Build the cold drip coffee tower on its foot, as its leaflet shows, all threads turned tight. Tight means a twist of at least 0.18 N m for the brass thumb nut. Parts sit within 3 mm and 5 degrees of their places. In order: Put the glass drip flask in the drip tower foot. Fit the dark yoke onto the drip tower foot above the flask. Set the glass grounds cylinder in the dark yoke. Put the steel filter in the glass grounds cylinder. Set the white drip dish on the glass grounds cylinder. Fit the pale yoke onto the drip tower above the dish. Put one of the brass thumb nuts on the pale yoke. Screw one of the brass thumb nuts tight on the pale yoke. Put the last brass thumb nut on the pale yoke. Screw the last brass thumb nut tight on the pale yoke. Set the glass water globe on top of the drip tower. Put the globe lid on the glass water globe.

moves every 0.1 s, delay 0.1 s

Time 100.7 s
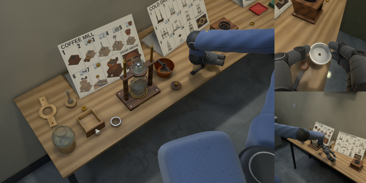C554 R600798526550563560583485446048t500464676i515530677m485539678e637681434

R458465469500482500500
R458465469500481500500
R458467470500480500500
R457467470500479500500e527493481
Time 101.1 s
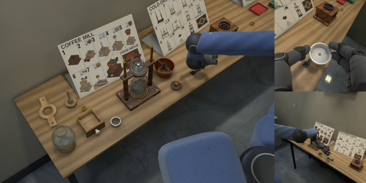C554 R582784513533563570594485469048t500464676i515530677m485539678e646677428

R457467469501478500500
R457468470501478500500
R457469470500478500500
R455469471500478500500
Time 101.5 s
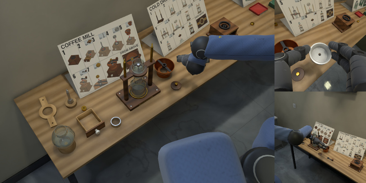C554 R565771501511562578599484499048t500464676i515530677m485539678e657675421

R453469471500477501500
R452470471500478501500
R453471471500479501500
R451472471500480501500
